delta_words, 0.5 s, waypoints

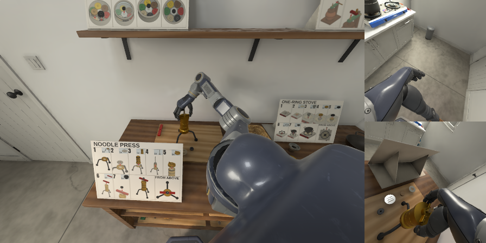R 13 464 597, 0 100 0, -92 0 -39, 63, tips 15 8 125, 23 86 126, 6 86 126, -10 40 66, -21 39 59. L -557 254 -189, -19 70 69, 70 -40 59, 96, tips 15 12 123, 21 -106 124, 4 -106 125, -13 -107 122, -28 -104 102. Base. Head -47 40. Camera 687, 0 65 76, 100 0 0

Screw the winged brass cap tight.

R away 1 cw 1 close 15t501514499i500493500m500493499r500500498l501500498 L right 0 B500500500 E500500
